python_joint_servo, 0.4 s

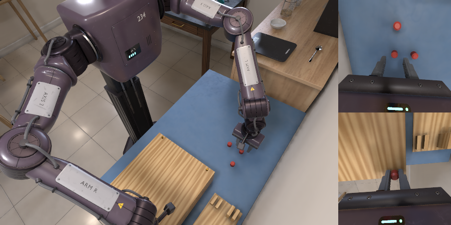R joints 91 52 -125 75 -57 9 25, 512 -398 103, 0 0 -100, 100 1 0, 19. L joints 82 9 -123 56 -56 12 -126, 564 101 58, 0 0 -100, -100 -1 0, 42. Torso joints 821. Base. Camera 653 -364 901, -45 39 -80, 75 65 -10
right.servo_j([1.595, 0.906, -2.175, 1.308, -1.002, 0.159, 0.434])
right.gripper.move(0.019)
left.servo_j([1.437, 0.149, -2.152, 0.977, -0.982, 0.206, -2.200])
left.gripper.move(0.042)
torso.move(0.821)
base.move(0.000, 0.000, 0.000)

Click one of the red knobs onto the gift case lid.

right.servo_j([1.599, 0.910, -2.173, 1.314, -1.008, 0.160, 0.434])
right.gripper.move(0.000)
left.servo_j([1.439, 0.152, -2.151, 0.984, -0.982, 0.203, -2.198])
